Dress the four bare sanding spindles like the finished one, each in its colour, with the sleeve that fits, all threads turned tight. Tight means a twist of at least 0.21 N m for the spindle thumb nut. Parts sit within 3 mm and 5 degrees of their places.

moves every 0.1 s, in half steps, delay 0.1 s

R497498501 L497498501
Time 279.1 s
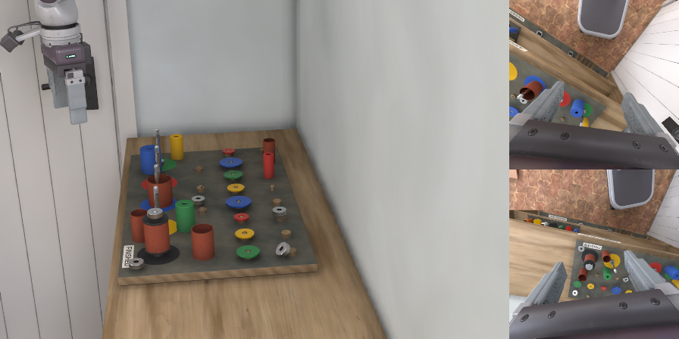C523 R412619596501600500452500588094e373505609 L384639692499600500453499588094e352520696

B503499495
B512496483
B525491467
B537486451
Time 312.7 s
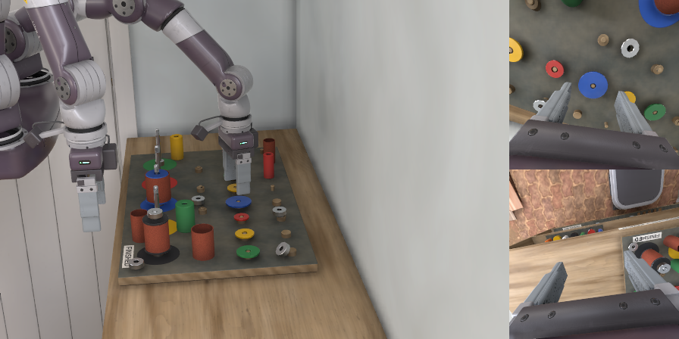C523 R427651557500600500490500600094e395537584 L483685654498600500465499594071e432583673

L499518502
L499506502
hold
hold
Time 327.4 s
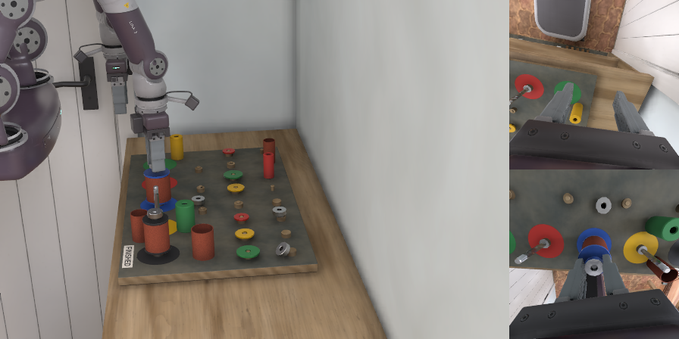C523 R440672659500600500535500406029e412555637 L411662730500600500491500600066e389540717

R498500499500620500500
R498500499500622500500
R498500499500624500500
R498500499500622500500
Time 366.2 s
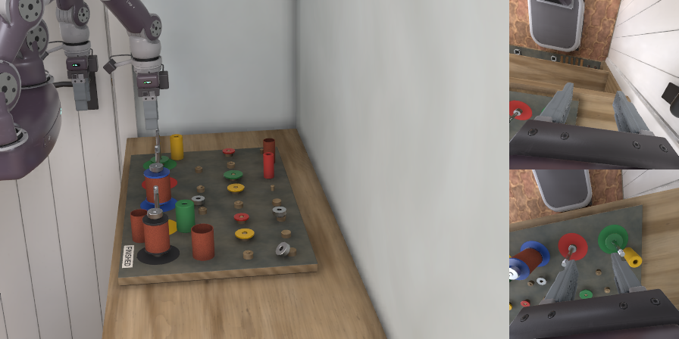C523 R433662700501600502490498600055e404561657 L386662738500600500491500600066e375538721

R490498386 L520490482
R492498387 L542484464500500500487
R492498382 L564486442
R494500383 L579492428
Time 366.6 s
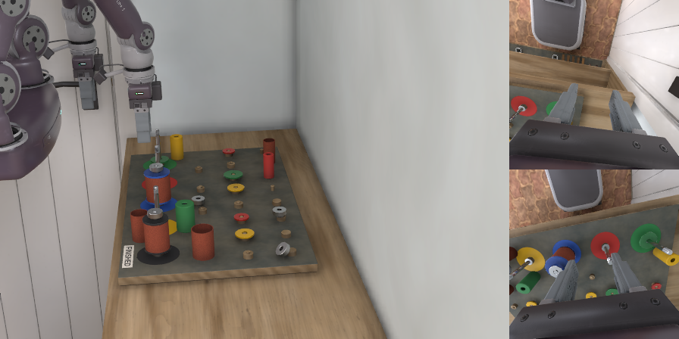C523 R432662680501600502490498600055e403552644 L390661735499600500490500600052e377537717

R493500385 L587494419
R492500387 L588498417
R492500387 L584498412
R491500384 L583498409
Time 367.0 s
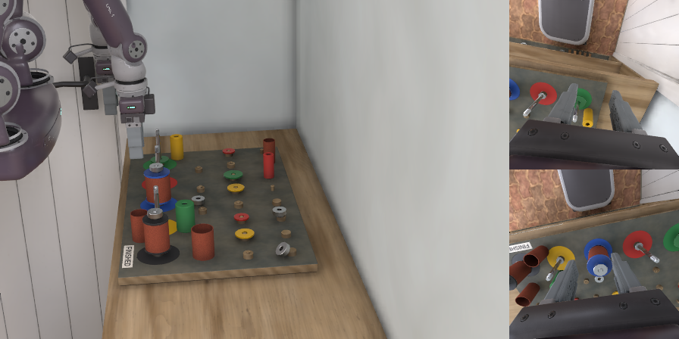C523 R431662654501600502490498600055e402546631 L409660718498600502491498600053e385537709

R493500385 L579498407495500497500
R493500385 L578500406
R493500385497500501500 L576500405
R492500387 L571500405
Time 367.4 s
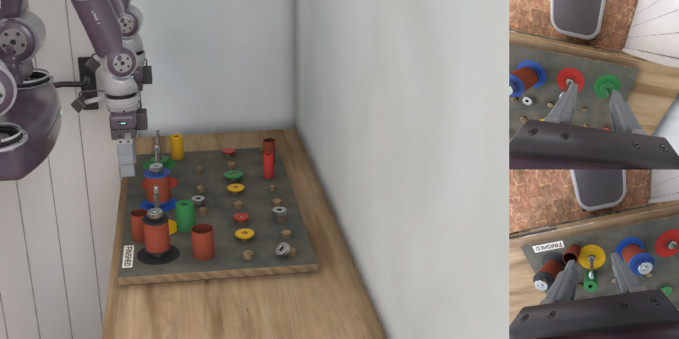C523 R430662630501600502490498600055e400543619 L425660699499600501490499600053e394539700

R490500386 L568500403
R489498387 L565500401
R489498387 L559500398
R492498391 L554500395
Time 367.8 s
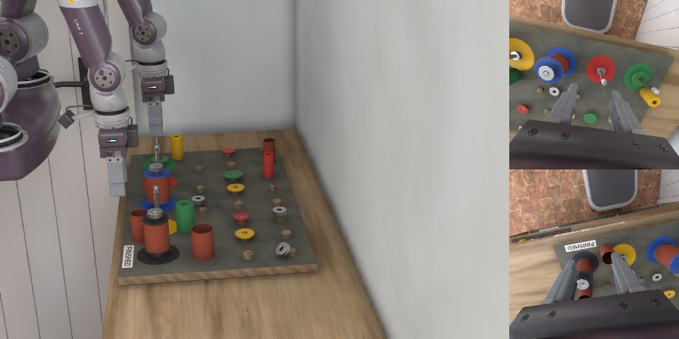C523 R428662607501600502490498600055e399541607 L439660679499600501490499600053e402543690

R491500400 L550500395
R493500413 L546502393
R494498434 L541506390
R496498456 L534512390
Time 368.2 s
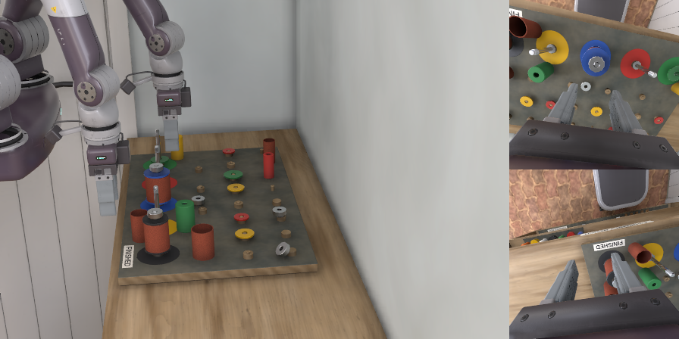C523 R427662587501600501490499600055e399541597 L450661657499600501490499600053e408549679

R495498476 L528522392
L521534396
L515550411
L509560433
